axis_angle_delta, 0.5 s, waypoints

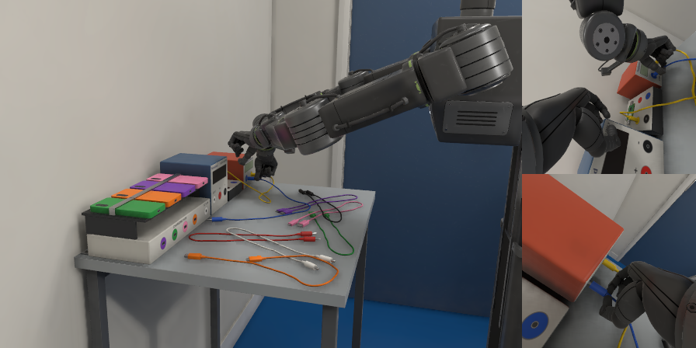R 615 -383 844, 18 17 -97, -1 -98 -18, 0, tips 14 32 90, 16 45 91, 5 37 57, -8 34 51, -17 32 46. L 624 -198 954, 56 -7 -82, -52 74 -42, 6, tips 14 -26 90, 15 -52 91, 5 -36 62, -8 -34 56, -18 -33 50. Base. Camera 178 1122 1255, 26 -93 -24, -96 -27 1

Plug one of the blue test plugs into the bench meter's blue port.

right position: 1.0 0.2 -0.1; rotation: 0.21 -0.21 0.96 0.1; gripper: 0.1; thumb: 0.2 1.1 -0.5; index: 0.1 -1.1 -0.6; middle: 0.0 0.0 -0.3; ring: 0.0 0.0 -0.3; little: 0.0 0.1 -0.3
left position: 0.0 0.0 0.0; gripper: 0.6; thumb: 0.0 0.0 0.0; index: 0.0 0.0 0.0; middle: 0.0 0.0 0.1; ring: 0.0 -0.1 0.0; little: 0.0 0.0 0.0
base: 0.0 0.0 0.0
